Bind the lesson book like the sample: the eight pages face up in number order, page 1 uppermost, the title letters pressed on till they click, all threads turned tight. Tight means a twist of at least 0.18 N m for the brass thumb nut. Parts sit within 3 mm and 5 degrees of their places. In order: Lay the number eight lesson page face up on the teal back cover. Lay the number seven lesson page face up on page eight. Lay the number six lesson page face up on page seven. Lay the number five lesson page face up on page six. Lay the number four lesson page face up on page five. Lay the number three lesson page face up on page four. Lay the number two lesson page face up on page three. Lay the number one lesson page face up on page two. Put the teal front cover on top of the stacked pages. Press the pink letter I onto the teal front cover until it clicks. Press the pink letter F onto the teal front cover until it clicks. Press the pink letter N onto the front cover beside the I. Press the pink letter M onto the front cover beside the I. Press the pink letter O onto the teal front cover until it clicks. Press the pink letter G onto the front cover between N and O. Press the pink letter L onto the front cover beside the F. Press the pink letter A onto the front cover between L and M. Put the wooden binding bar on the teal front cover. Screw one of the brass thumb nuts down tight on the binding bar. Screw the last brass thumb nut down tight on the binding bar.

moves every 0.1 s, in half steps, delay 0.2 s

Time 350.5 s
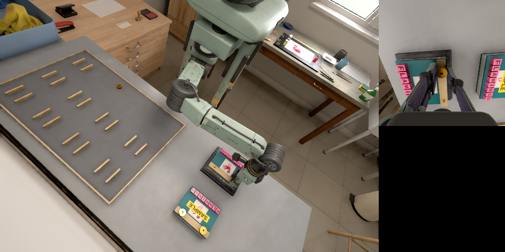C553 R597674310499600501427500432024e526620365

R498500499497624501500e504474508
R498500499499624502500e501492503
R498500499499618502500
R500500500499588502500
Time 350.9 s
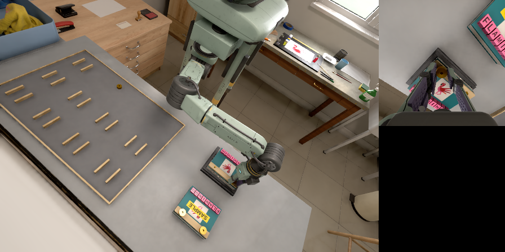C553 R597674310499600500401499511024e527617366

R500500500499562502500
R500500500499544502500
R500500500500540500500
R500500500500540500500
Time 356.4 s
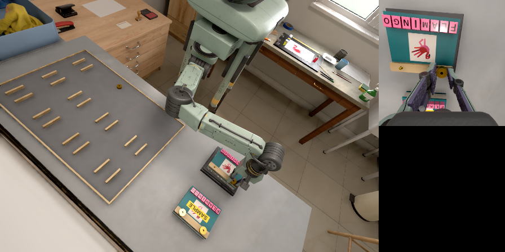C553 R597674310499600500569500428025e526627363

R501500498499620502500
R501500498499622502500
R501500498497620501500e502480505
R501500498498622499500
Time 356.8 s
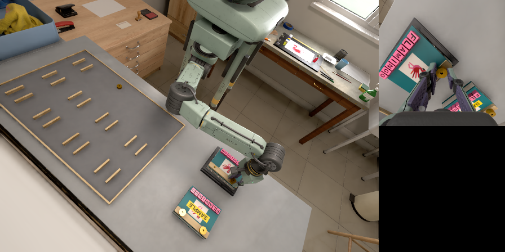C553 R597674310499600501479500402024e526623364

R500500500498614499500e500480506
R498500499498588499500
R500500500497558501500
R500500500499544502500
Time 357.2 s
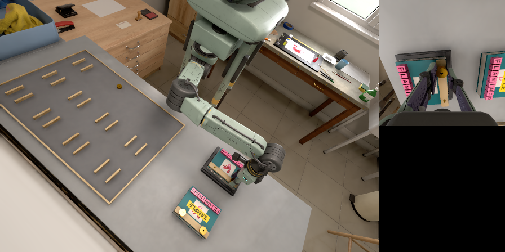C553 R597674310500600500424500435024e526619365

R500500500500484500500e500500500
hold
hold
hold
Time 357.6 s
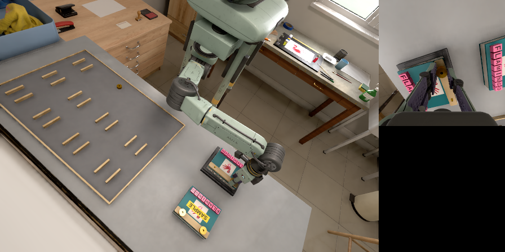C553 R597674310499600500422500437024e526619365

hold
R500500500500526500500
R500500500500554500500
R498500499500568500500e501488504
R498500499500564500500
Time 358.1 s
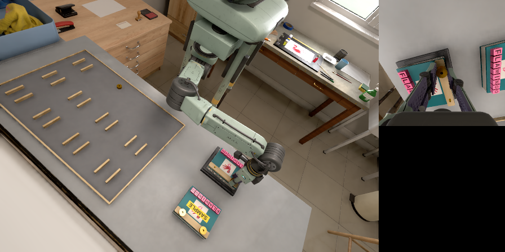C553 R597674310499600500415500447024e526619365

R500500500500542500500
hold
hold
hold
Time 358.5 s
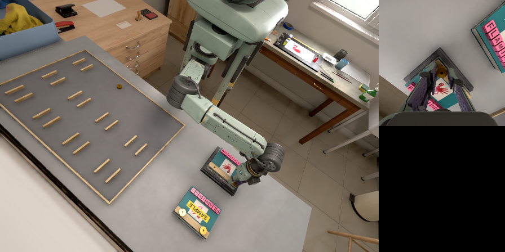C553 R597674310500600501402500481024e527617366

R498500499500546500500e501488504
R498500499500586500500e498500499
R498500499499572502500
hold
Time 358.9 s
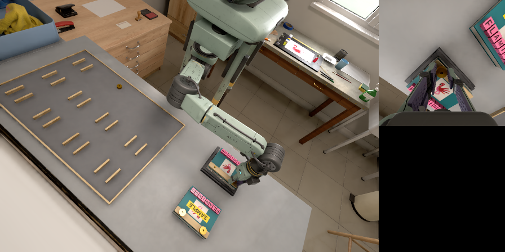C553 R597674310500600501400500501024e526617366

hold
hold
R501500498498502499516
hold
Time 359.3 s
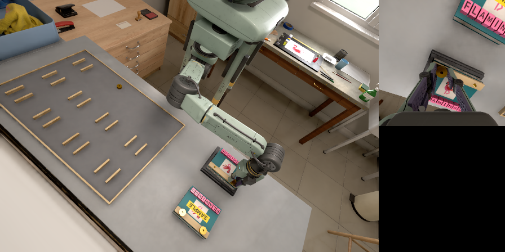C553 R597674310499600501402499522024e527617366

hold
hold
hold
hold
